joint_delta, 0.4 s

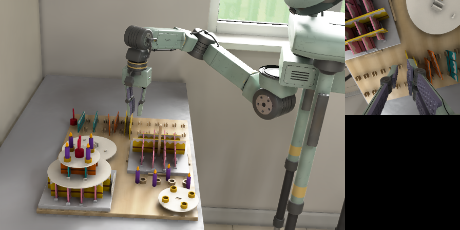R joints 38 106 -73 102 -70 102 -16, 676 130 916, 0 0 -100, 100 -9 0, 18. Torso joints 544. Camera 336 1499 1570, 14 -89 -43, -98 -19 7

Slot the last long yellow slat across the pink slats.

R523501482481494489306500
